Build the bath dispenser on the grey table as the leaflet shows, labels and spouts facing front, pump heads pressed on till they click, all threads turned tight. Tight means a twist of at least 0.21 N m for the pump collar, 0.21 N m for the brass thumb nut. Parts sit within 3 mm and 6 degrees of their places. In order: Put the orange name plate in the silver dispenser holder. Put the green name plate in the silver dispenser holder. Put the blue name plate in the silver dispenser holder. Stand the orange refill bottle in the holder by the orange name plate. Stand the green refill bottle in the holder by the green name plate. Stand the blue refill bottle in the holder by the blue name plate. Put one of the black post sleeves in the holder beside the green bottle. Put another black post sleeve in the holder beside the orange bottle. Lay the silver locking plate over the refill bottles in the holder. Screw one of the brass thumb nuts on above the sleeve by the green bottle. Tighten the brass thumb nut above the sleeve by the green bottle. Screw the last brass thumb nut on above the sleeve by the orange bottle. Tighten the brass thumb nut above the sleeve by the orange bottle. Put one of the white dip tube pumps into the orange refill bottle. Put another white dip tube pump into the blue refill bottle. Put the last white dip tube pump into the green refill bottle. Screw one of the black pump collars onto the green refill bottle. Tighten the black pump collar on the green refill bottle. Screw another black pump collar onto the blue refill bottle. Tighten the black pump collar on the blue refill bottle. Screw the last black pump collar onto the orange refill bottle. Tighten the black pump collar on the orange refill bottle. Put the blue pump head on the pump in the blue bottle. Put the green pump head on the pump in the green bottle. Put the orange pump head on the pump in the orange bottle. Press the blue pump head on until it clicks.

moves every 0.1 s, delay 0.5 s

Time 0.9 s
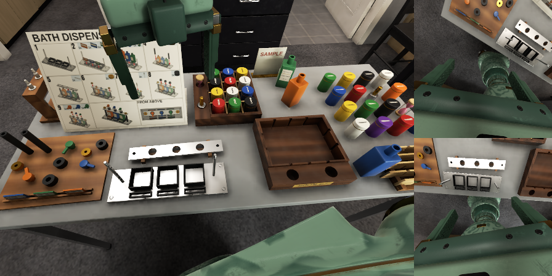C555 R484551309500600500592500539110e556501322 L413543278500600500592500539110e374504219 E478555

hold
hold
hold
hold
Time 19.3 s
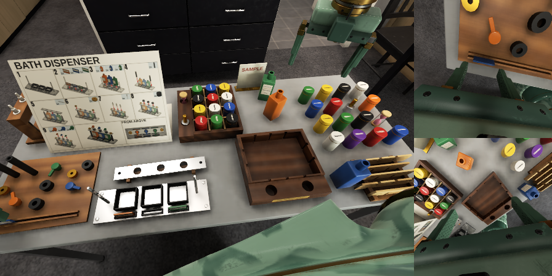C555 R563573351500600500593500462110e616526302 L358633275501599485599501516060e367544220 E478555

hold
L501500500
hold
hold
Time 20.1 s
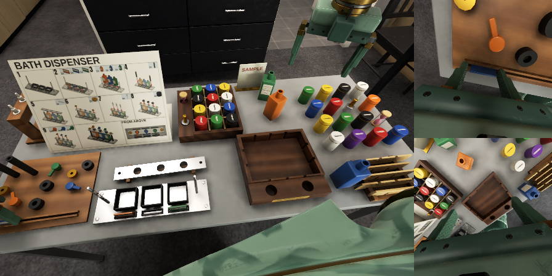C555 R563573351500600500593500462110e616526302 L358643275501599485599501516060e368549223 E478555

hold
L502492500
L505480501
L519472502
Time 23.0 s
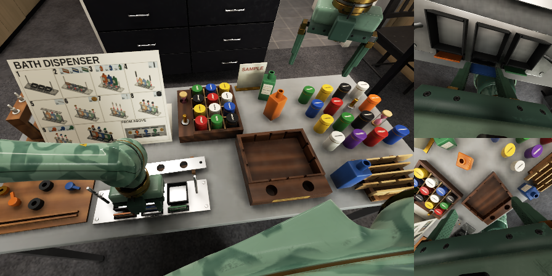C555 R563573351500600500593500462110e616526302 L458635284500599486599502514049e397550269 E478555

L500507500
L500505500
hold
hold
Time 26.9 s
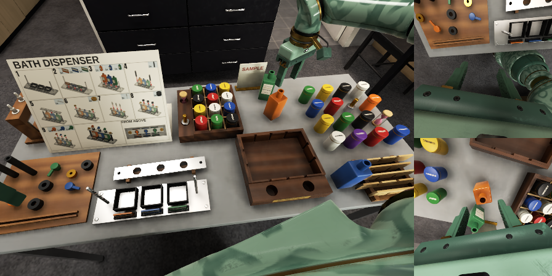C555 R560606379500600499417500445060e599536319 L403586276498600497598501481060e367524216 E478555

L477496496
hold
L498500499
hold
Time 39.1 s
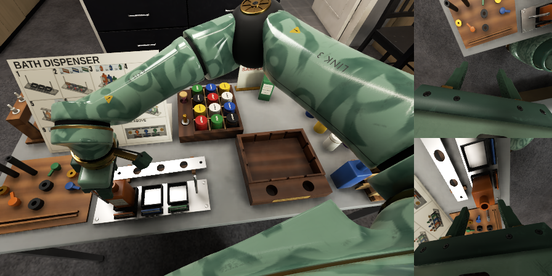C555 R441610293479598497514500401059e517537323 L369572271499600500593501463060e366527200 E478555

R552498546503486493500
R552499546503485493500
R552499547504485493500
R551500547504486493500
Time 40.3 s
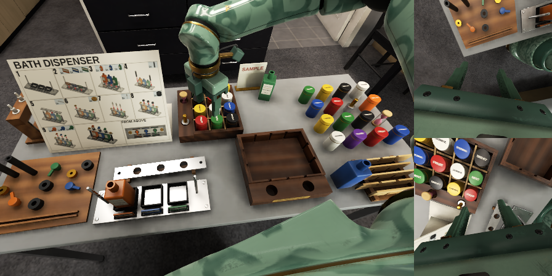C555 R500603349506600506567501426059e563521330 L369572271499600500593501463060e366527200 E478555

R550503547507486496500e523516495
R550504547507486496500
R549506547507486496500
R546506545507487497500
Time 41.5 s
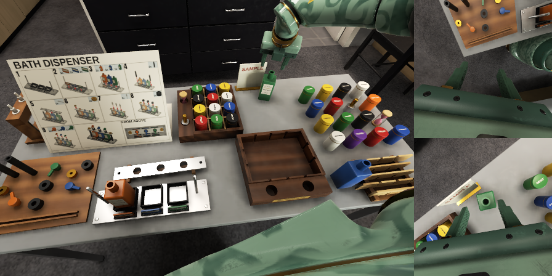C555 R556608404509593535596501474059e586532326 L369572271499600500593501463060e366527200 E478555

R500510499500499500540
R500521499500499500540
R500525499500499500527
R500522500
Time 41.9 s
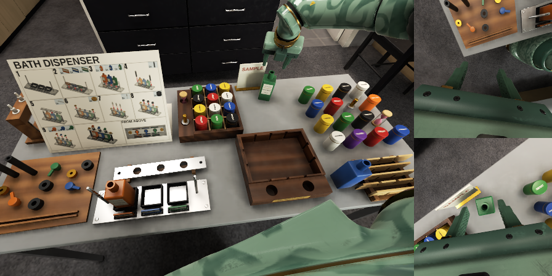C555 R557609406508593537597501475059e586533326 L369572271499600500593501463060e366527200 E478555

R500513499
hold
hold
hold
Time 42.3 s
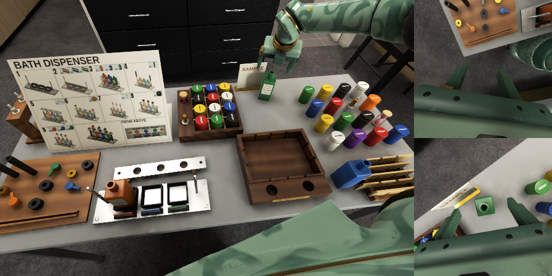C555 R557613406508593537597501476099e585535326 L369572271499600500593501463060e366527200 E478555

R501507500
R501515500
R500518500
R500515500
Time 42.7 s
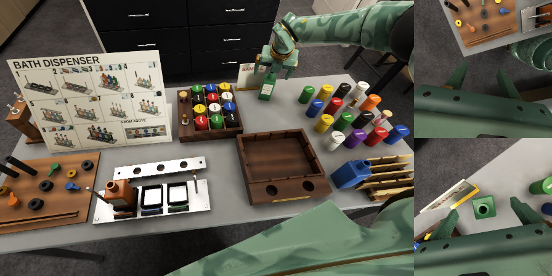C555 R557620406508593537597501476106e584539327 L369572271499600500593501463060e366527200 E478555

R500509500
R500503499500501500500
R500500499
hold
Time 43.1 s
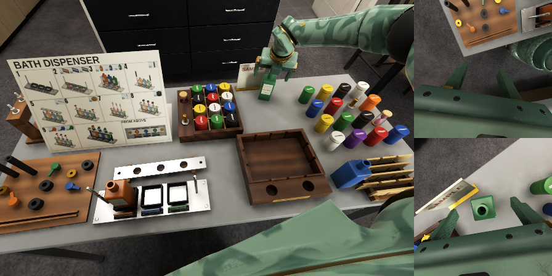C555 R557623406508593537597501476106e583540327 L369572271499600500593501463060e366527200 E478555

R500499500500500500460
R500499500500500500460
R500499500500500500460
R500499499500500500465
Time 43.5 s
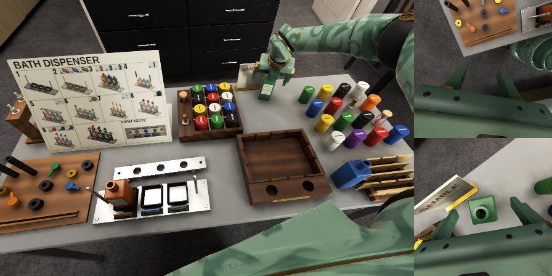C555 R557627406508593537597501476106e581543328 L369572271499600500593501463060e366527200 E478555

hold
hold
R500498499
R497488495500499500500
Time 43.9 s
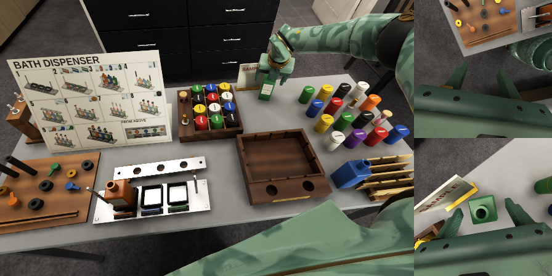C555 R557627406508593537597501475071e581543328 L369572271499600500593501463060e366527200 E478555

R491477488
R481468475500498500500
R472465463500496500500
R468466456499495500500
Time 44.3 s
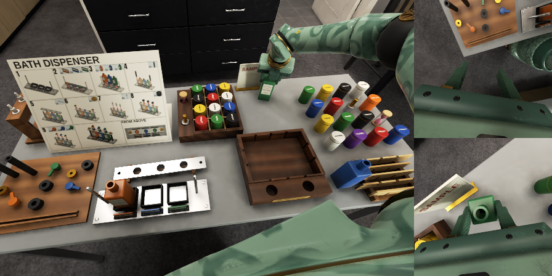C555 R557627406508593537597501475047e581543328 L369572271499600500593501463060e366527200 E478555

R466468454499496500500e513483492
R464470453499496500500
R463472453499495500500
R463473452499495500500
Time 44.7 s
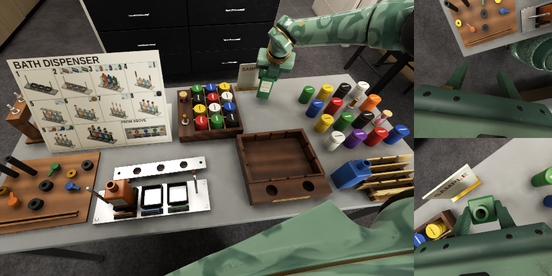C555 R551617398507592537598501478047e586537326 L369572271499600499593501463060e366527200 E478555

R462474451499495500500
R462476450499495500500
R461478450499495500500
R461480450499495500500
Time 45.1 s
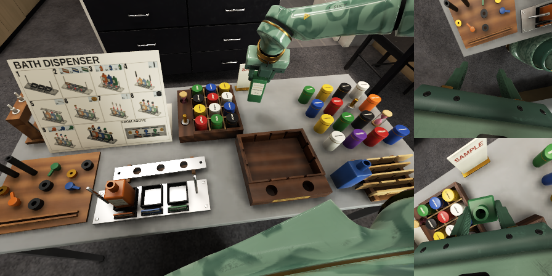C555 R537604379505593538599501484047e592528322 L369572271499600499593501463060e366527200 E478555

R461482449499495500500
R460485448500495500500
R460488448500495500500
R459492447499494500500e450483506
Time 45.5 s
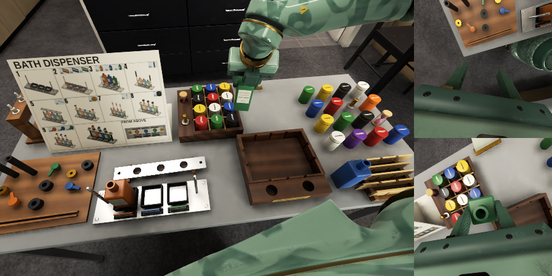C555 R522593358502593537600501492047e590521323 L369572271499600499593501463060e366527200 E478555

R459497447499494501500
R459503447499494501500
R460511448499495500500
R463523451499495500500
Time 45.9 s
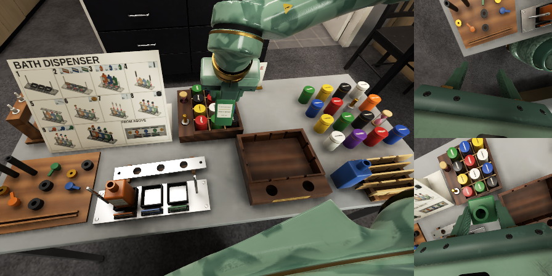C555 R506586337500592538600500499047e577515326 L369572271498600499593501463060e366527200 E478555

R466534456499495500500
R474546466499496501500
R482553475
R490548485500498501500
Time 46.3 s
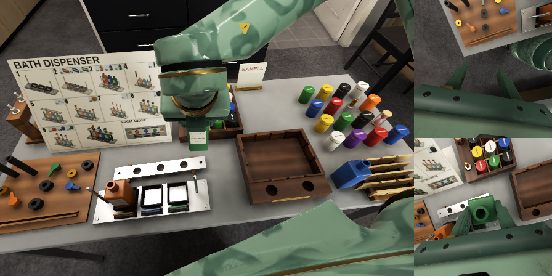C555 R490586315497593537600500507047e555510328 L369572271498600499593501463060e366527200 E478555

R495536493
R498519497
R500507499
hold
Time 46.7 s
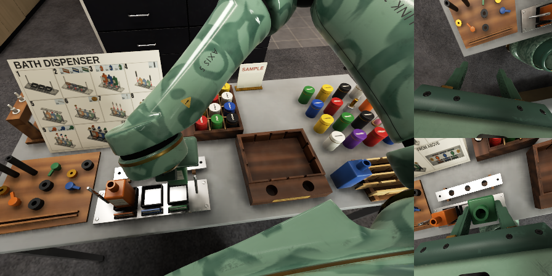C555 R478602299496593537599500512047e530518326 L369572271499600500593501463060e366527200 E478555

hold
R501506500
R501512501
R501516501
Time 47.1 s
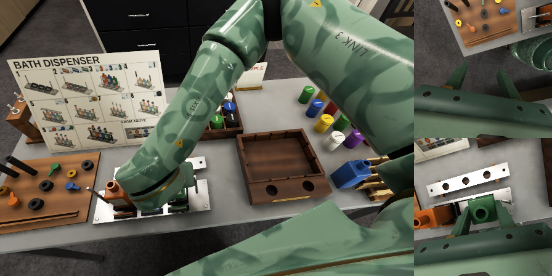C555 R476614297495593537599501513047e521528324 L369572271499600500593501463060e366527200 E478555

R500516500
R500514499
R500511499
R501507499
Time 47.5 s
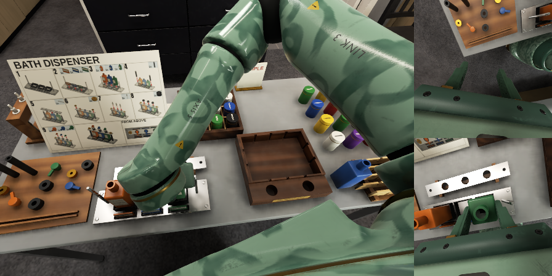C555 R476616297495593537599501513047e521529324 L369572271499600500593501463060e366527200 E478555

hold
R501501500
hold
R500500500
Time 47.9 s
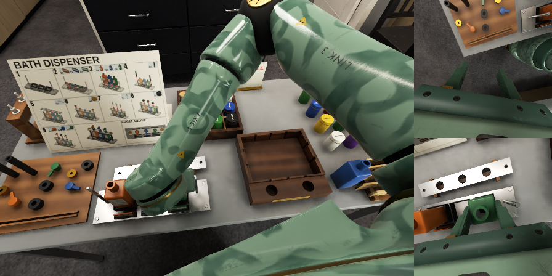C555 R476623297495593537599501513047e520534324 L369572271499600500593501463060e366527200 E478555

hold
hold
hold
hold
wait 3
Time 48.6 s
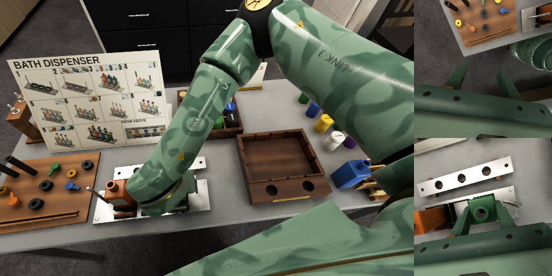C555 R476624297494593537599501513047e520535324 L369572271499600500593501463060e366527200 E478555

R500499500500500500512
R500500500
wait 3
R501491499
R501478500
R503468501500502500500
R506463503500504500500
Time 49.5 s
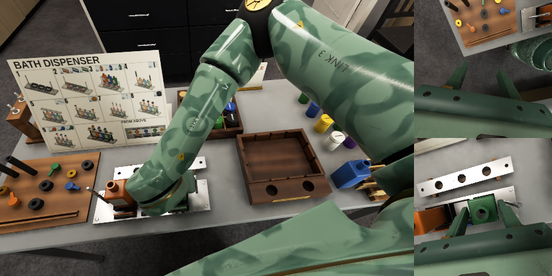C555 R476624297495593537599501513059e520535324 L369572271499600500593501463060e366527200 E478555

R520468508500514500500
R540477516499528499500
R557487520499538499500
R564492521500543499500e552503513
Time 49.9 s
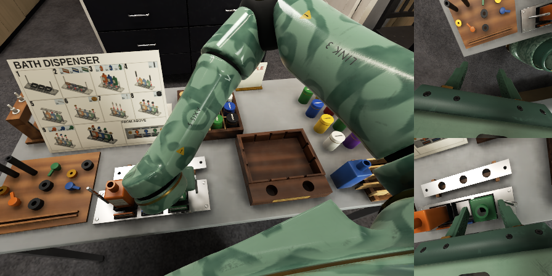C555 R476618297494593537599501513059e520532324 L369572271499600500593501463060e366527200 E478555

R566495518500545499500
R567497516500546499500
R568498513500547499500
R568499510500547499500
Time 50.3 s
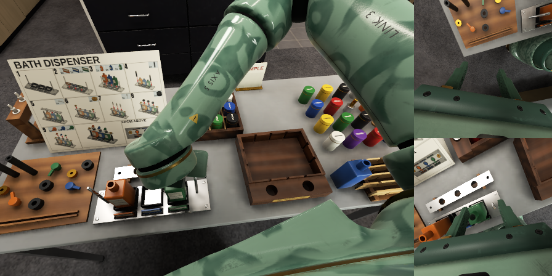C555 R488606302505593536599500485059e530523327 L369572271499600500593501463060e366527200 E478555

R567500508499546499500
R567501506499546499500
R567501503500547499500
R567502500500547498500
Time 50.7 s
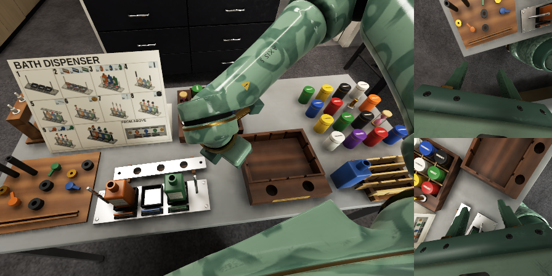C555 R515604310526593525570500429059e554525331 L369573271499600500593501463060e366527200 E478555

R566503498500547498500
R564503497500546499500
R564504494500546499500
R563505493500546499500
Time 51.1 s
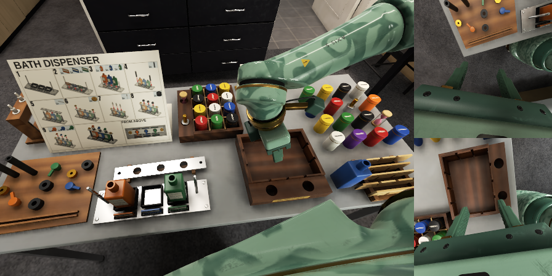C555 R542604314535593502511498401059e586528325 L369572271499600500593501463060e366527200 E478555

R562506491500545498500
R561507490500544498500
R553509490499538498500e513517448
R542511492499530498500e506514464
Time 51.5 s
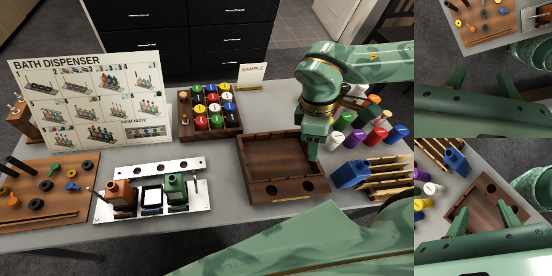C555 R569605314529593479447498415059e616534304 L369572271499600500593501463060e366527200 E478555

R526509495500518499500
R512505497500508499500
hold
hold
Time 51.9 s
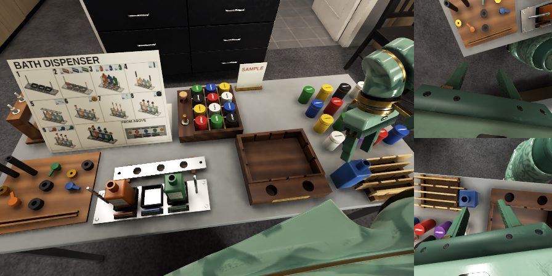C555 R594607311511593466407498464059e630544275 L369572271499600500593501463060e366527200 E478555

R501502500501500499540
R501510500507500500540
R501518501512500500530e501506481
R501522501512500501500e501502482
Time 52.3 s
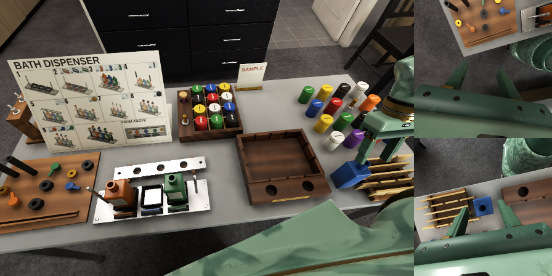C555 R603610310503593463401498486059e632548265 L369573271499600500593501463060e366527200 E478555

R501520501509500501500e501499487
R500512501
R500504500502500500500
hold
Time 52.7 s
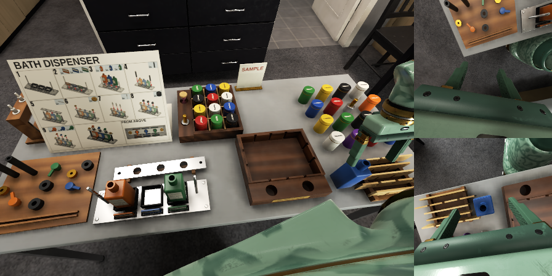C555 R603613310504595469401499486099e632549263 L369573271499600499593501463060e366527200 E478555

hold
hold
hold
R500507500500499500500e500498504
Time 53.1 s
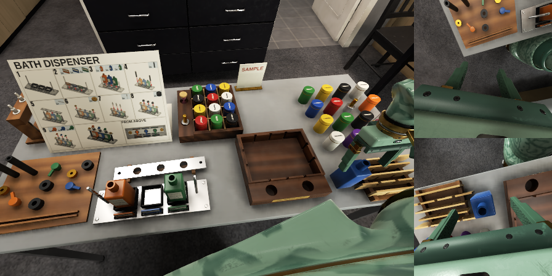C555 R603620310503598479401500486106e632549258 L369573271499600500593501463060e366527200 E478555

R501515500e501494506
R501517500e501492508
R500514500e500494509
R500509500e500496506
hold
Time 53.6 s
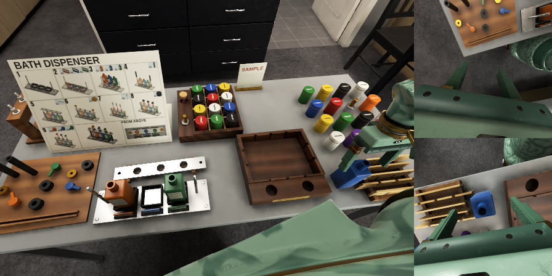C555 R603620310503598480401500486106e632550258 L369573271499600500593501463060e366527200 E478555

hold
hold
R500499500501500500460
R500499500501500500460
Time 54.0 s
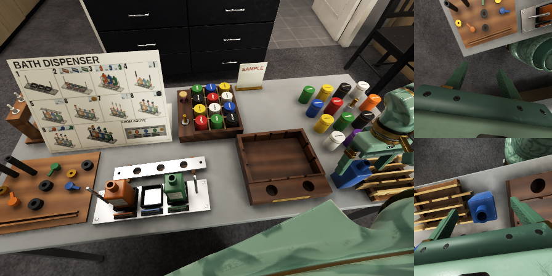C555 R603626310503598479401500485106e632547261 L369572271499600500593501463060e366527200 E478555

R500500499500500500460
R500500499500500500470
hold
hold
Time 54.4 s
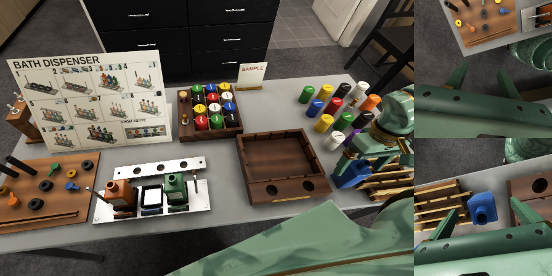C555 R603627310503598480401500485104e632546262 L369572271499600500593501463060e366527200 E478555

R499493500500499500500
R497480501500498500500
R489466502500493500500
R477456503499486500500e500491508
